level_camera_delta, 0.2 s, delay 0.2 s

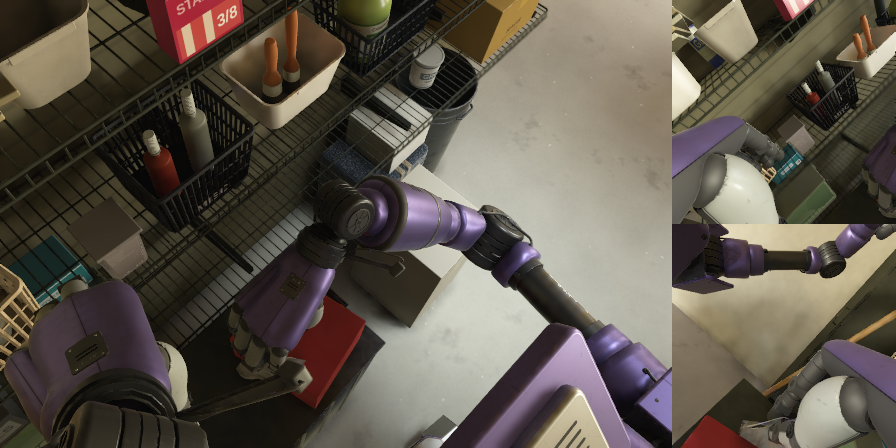R -38 1099 275, -18 96 -23, -54 -29 -79, 0, tips 25 70 218, 37 92 221, 7 90 218, -22 88 213, -48 91 191. L -178 706 158, 0 100 0, 61 0 -80, 168, tips 26 19 216, 37 -182 218, 7 -183 219, -22 -184 213, -49 -181 180. Camera 1994, 6 88 46, 100 -7 0

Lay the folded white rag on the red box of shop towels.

R540518561496499501500t502517495i499488496m500499500l500500500 L500500500
